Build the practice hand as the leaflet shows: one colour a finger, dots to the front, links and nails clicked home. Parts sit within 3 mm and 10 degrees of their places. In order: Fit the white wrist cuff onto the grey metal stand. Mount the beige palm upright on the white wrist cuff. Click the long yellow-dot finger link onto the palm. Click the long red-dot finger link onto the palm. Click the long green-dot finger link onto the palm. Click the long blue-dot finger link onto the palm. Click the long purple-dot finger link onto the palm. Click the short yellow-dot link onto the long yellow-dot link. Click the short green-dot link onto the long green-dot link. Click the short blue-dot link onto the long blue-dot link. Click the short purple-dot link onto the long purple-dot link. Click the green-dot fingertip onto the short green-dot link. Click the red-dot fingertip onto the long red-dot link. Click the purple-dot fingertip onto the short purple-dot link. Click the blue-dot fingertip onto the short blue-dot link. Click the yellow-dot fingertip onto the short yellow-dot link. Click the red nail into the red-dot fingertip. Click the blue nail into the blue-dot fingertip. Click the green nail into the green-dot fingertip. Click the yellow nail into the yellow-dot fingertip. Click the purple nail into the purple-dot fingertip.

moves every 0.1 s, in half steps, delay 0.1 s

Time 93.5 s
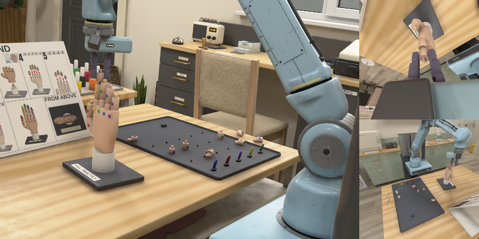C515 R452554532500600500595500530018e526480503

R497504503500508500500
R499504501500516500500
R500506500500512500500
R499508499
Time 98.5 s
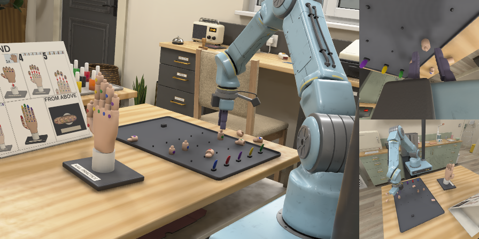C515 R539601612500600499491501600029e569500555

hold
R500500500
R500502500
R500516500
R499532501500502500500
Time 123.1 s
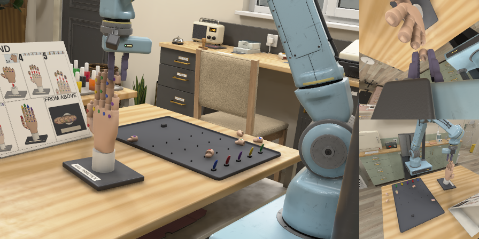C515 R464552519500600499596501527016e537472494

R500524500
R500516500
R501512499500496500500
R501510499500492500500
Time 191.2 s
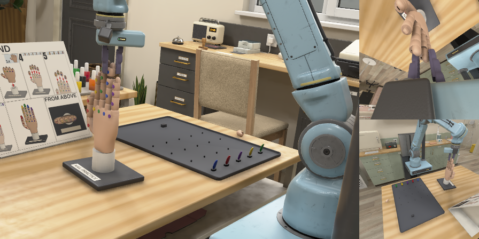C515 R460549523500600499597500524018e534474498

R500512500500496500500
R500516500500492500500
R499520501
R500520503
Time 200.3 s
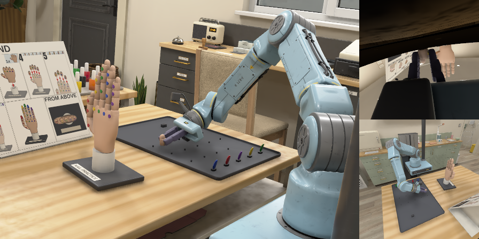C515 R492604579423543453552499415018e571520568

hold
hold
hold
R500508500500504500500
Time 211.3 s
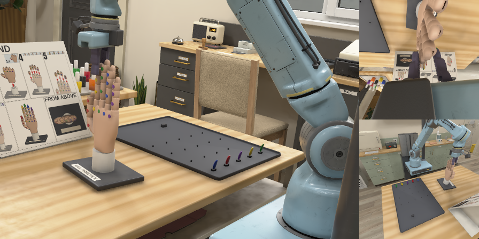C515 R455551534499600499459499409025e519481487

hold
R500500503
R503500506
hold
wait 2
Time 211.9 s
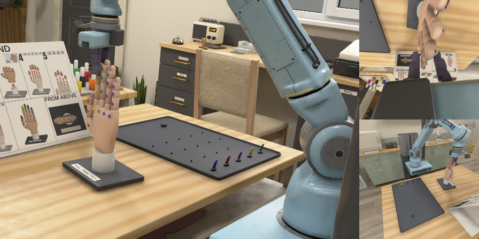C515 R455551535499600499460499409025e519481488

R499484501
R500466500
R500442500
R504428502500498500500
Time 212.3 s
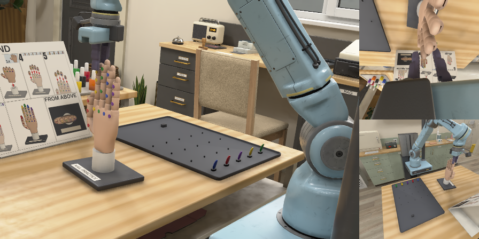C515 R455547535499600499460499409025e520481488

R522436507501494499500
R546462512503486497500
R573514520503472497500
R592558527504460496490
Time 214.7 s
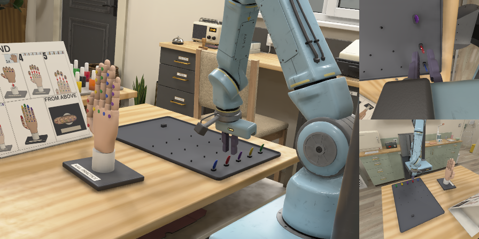C515 R538601559513598516576500436015e539478515

R500510500
R501518499
R501520499
R501516499500498500500
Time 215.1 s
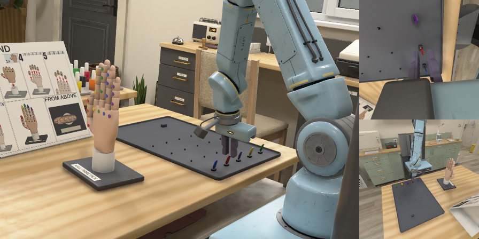C515 R539604559513598516576500436015e537479516

R500510500
R499502501500500500500
hold
R500500500
R500500500500500500485
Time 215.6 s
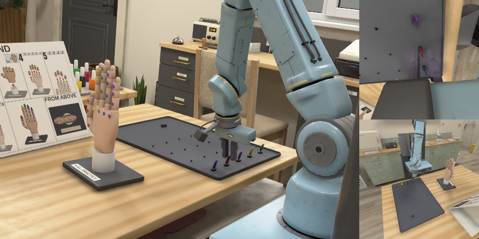C515 R539605559513598516577500436015e536480518

hold
R500500500
hold
hold
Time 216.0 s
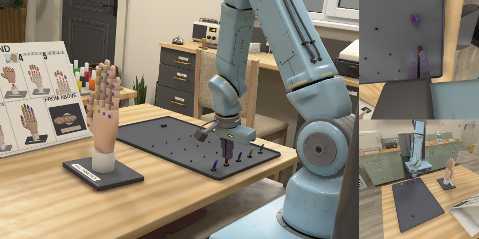C515 R539605559513598516577500436002e536480518

hold
hold
hold
R500490500
R499476499
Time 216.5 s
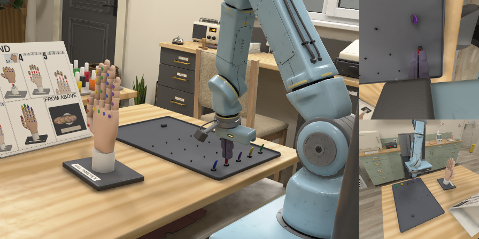C515 R539605559513598516577500436001e536480518

R490458498500504500500
R476444495499512501500
R448434488500528503500e513472445
R422428482500544506500e503478441
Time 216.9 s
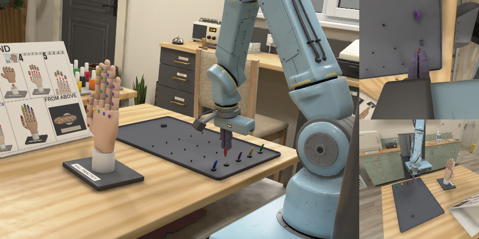C515 R536597558513598515574500433001e539476511

R406426480498554504500
R401426477497558506500
R396426475497560506500
R395428477498562504500
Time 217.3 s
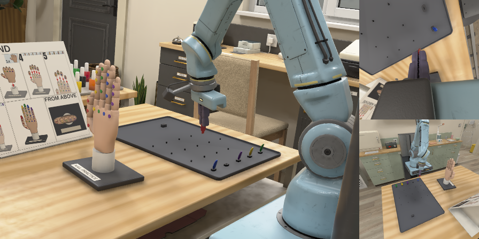C515 R517581554514599509544502410001e538472499

R395430477499562501500
R395432477499562501500
R395430477499562501500
R395430477499562499500
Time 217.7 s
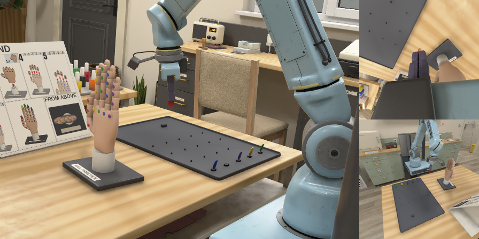C515 R495565548515599501499501400001e532474493

R395432477500560497500
R395434477499560496500
R398436477499560496500
R399442478500558494500
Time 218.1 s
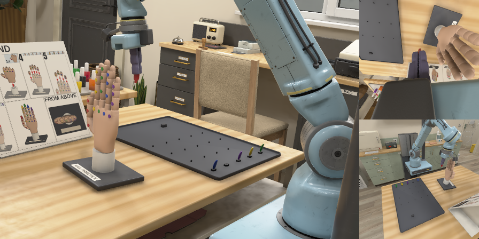C515 R472549543515599493456501410001e521480491

R403460480500548494500
R407484481499538496500
R440530490499522499500
R476574497
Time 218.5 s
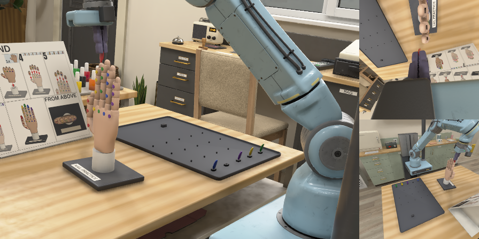C515 R451540538516598487427503432001e507492494

R497584500500502500500
R501570501
R500544503
R500524503
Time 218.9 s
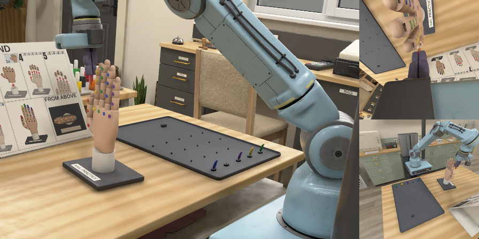C515 R449555537516598486424503435001e503497492

R500510500
R500504500
hold
hold
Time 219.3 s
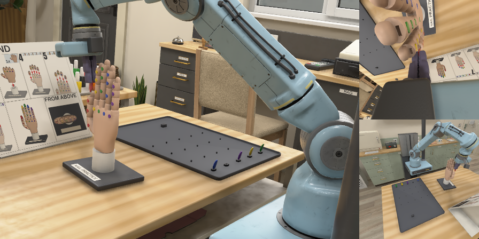C515 R448558537515598486424503435001e502497492

R501506499
R501510499500498500500
R500512500
R500512500
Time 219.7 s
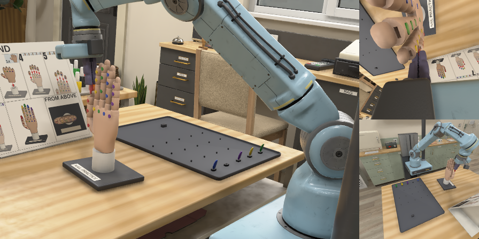C515 R449560537516598486424503435001e502498492

R501510501500496500500
R501508501500492500500
R501508501
R499506501
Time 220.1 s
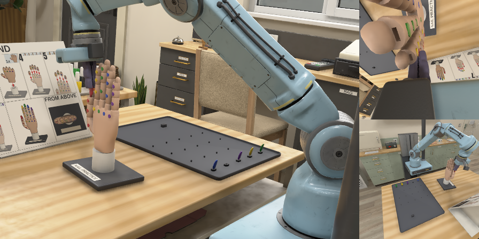C515 R449562537516598487427503432001e502498492

R499504501500508500500
R497502500500516500500
R499502499
R500502497
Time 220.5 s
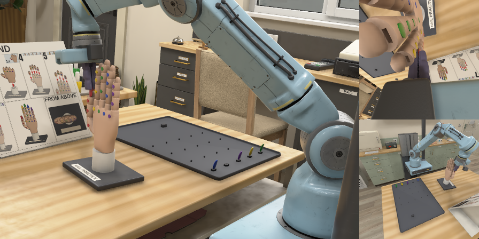C515 R449563537515598485422503437001e501499492

R501506499500496500500
R500510500500492500500
R499514501
R499518501
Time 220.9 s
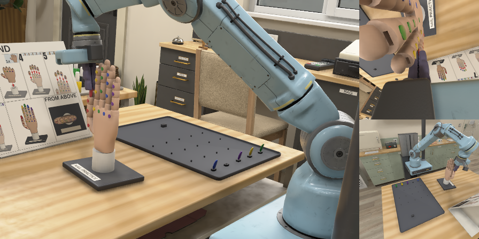C515 R449563537515598486424503435001e501498491

hold
R500516500
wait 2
R500508500
R500502500499500499510
R500500500499500499507
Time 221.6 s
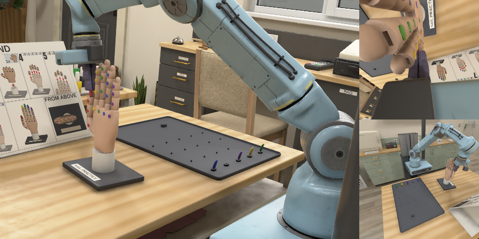C515 R449563537515598486424503435001e501499492

R500498500500500500500
hold
hold
R503500503
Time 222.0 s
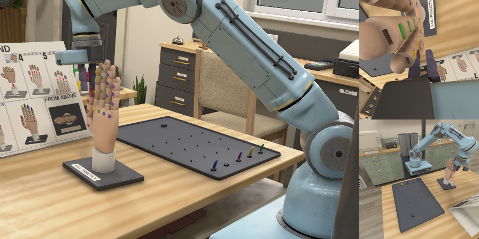C515 R449563537516598486424503435013e501499492

R505500506
R505500506
hold
hold
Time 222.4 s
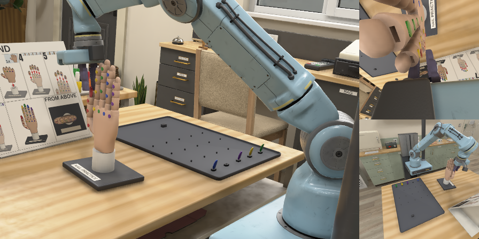C515 R450563538516598486424503435013e501498492

hold
R500486500
R500468500
R501446499
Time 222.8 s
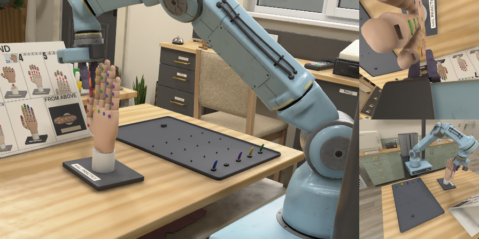C515 R449561538516598486424503435013e502498492

R500428500
R500404500
R507398502500496500500
R537444505501482501500
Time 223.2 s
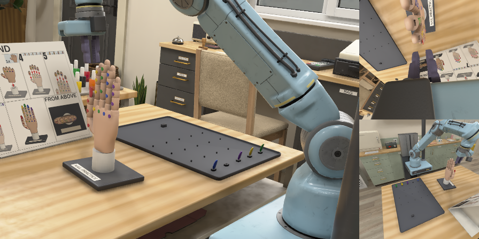C515 R450543538516598486425503434013e505495494

R569500508501466504500
R589536508500454506500e568436476
R594552512500444506500
R597560512501438504500
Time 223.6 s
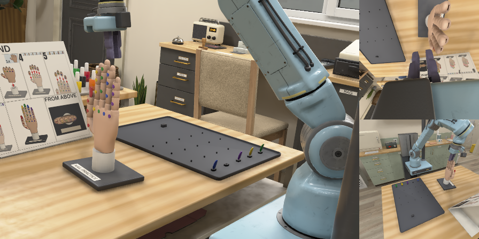C515 R465544540515598491445501416013e515485491

R599564510500436503500
R600566512501436501500
R598566513501436501500
R599566510501436501500
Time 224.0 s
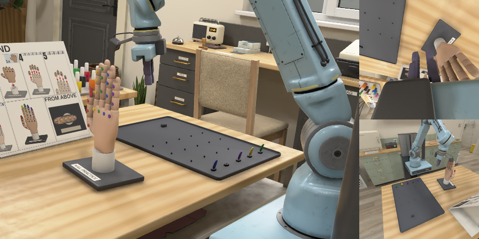C515 R486558543515599499490501400013e529475490

R597566512501436499500
R596566513502438496500
R594568512502438496500
R594570512502436496500
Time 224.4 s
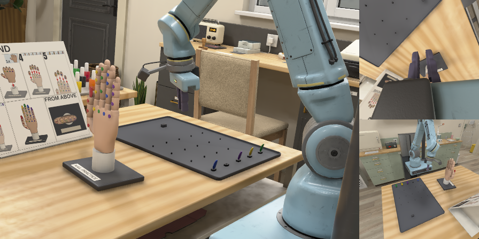C515 R508573545514599507537501407013e539471492

R594572512502436493500
R579572509502450493500
R559574506502466496500
R537570505500480497500
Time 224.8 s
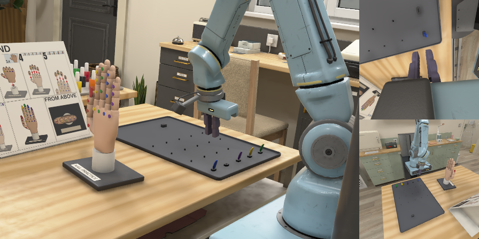C515 R526589548513598514572500431013e541471498

R513558502
R501540501
R500526500
R500512500
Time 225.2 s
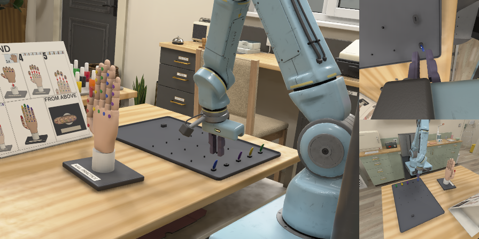C515 R529600548513598515576500435013e534476506

hold
hold
R501510499
R501520499
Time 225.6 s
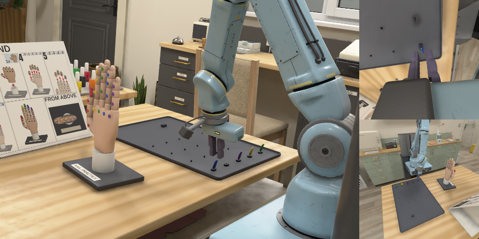C515 R529601548513598515576500435013e533477507

R501522499
R501516499
R500508500
hold
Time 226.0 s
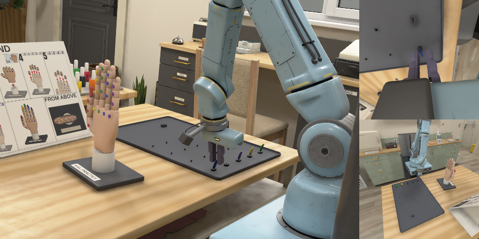C515 R530605548513598515576500435013e530480509

hold
R500500500500500500487
hold
hold
hold
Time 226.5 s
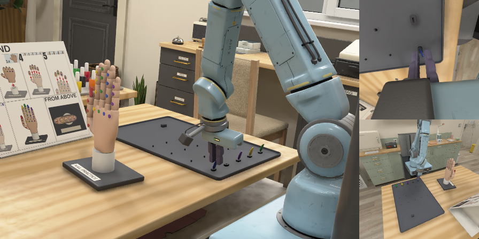C515 R529605548513598515576500435007e530480509

hold
hold
hold
hold
R500488500
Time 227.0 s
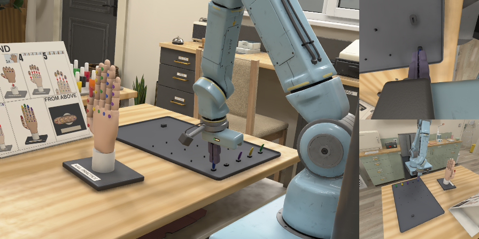C515 R529605548513598515576500435001e530480509

R499474499
R490454495501506501500
R476436492500516503500
R454422482498536504500e534468445
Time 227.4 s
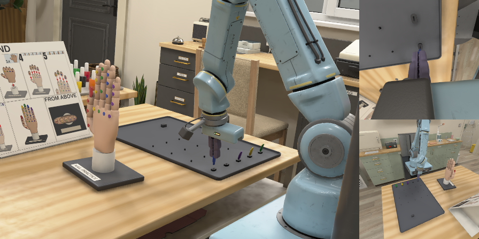C515 R529600548513598515575500434001e533476505

R433416477498554504500e525474442
R421414472498562504500
R415412469497566506500
R414412468498568504500
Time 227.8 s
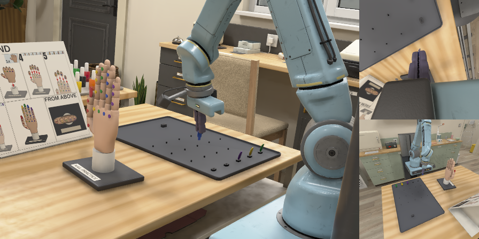C515 R516582543515599509547501412001e539471493

R412414469500568503500
R411414467499568501500
R412414469497570500500
R412416469499570499500
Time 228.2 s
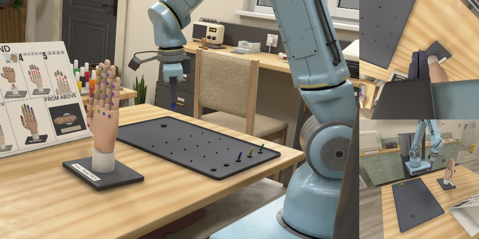C515 R497563536515599501499501400001e539470485

R409416469500568497500
R408416467499568496500
R408418467499568493500
R414428468499558493500
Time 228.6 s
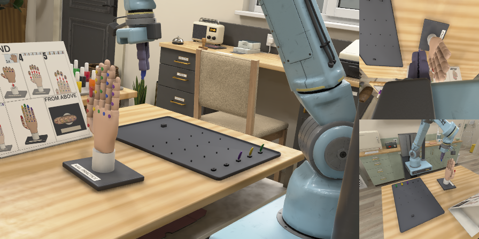C515 R478544529515599492450501414001e531473482

R423444472499546496500
R450484483499528496500
R475524493500512497500
R492534500
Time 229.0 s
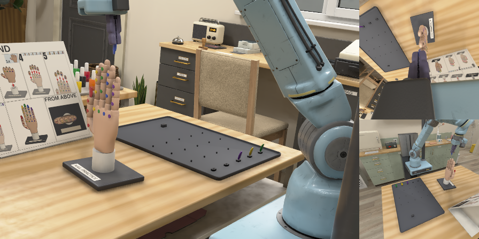C515 R463532523515598486424503435001e521480482

R497522500
R500510500
hold
hold
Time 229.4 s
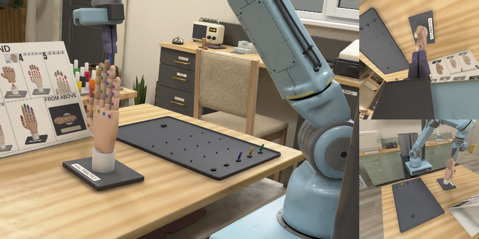C515 R461537523516598486423503436001e519481481

hold
R500506500
R500514500500498500500
R500516500
R500514500500498500500
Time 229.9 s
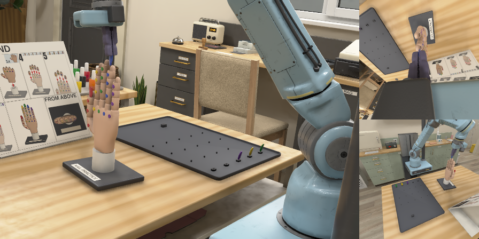C515 R462539523516598486423503436001e519481481

R501512499500494500500
R501510499500492500500
R500506500500494500500
R498504504500500500500
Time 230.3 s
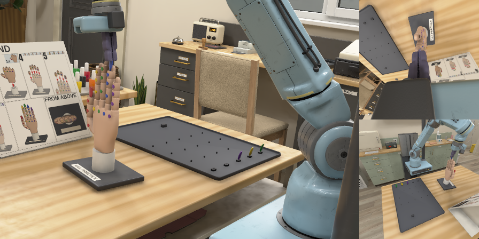C515 R462542522516598487426503433001e518481481

R497502503500508500500
R497502500500516500500
R499502499
R501504499
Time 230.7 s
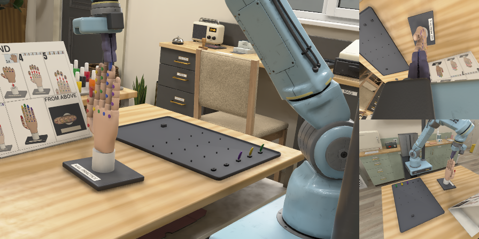C515 R461542523516598486423503437001e518482481

R501506499500496500500
R501508501500494500500
R500512503500494500500
R499516501
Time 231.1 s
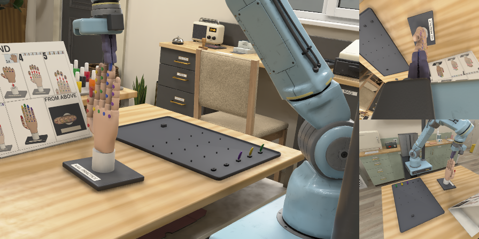C515 R462543522516598486423503436001e518481481

hold
R500514500
hold
hold
R500506500
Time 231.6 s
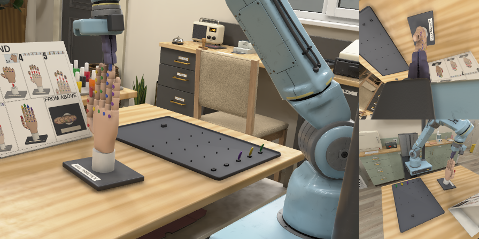C515 R461543522515598486424503435001e518482481

R500500500500500500510
R500498500500500500507
hold
hold
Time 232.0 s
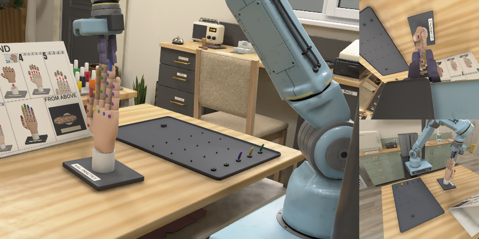C515 R462543522516598486424503435013e518482481

hold
R504500504
R507500507
hold
hold
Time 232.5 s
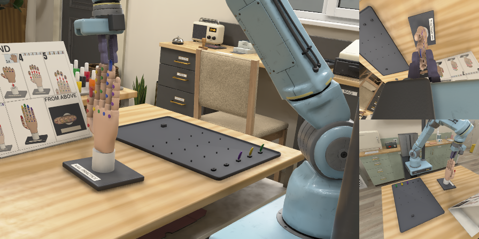C515 R462543523516598486424503435013e518481481

hold
R500484500
R504470502
R523474514500494500500
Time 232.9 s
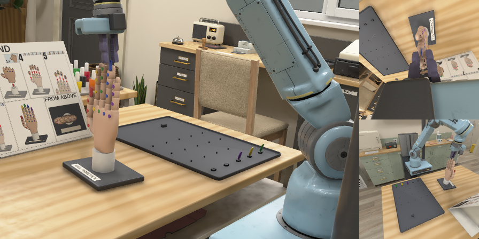C515 R462542523516598486424503435013e518481481

R545492529500488500500
R569520546500474503500
R588544558500460506500
R598556563500452506500
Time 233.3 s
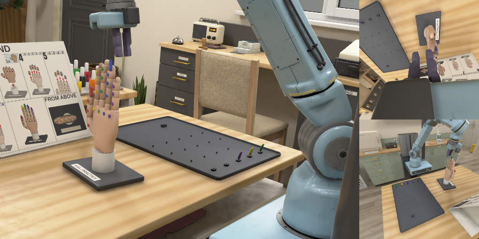C515 R471540529516598488431502427013e524477483

R599558564501450504500
R599560564501448504500
R596560564501448504500
R596562564501448501500
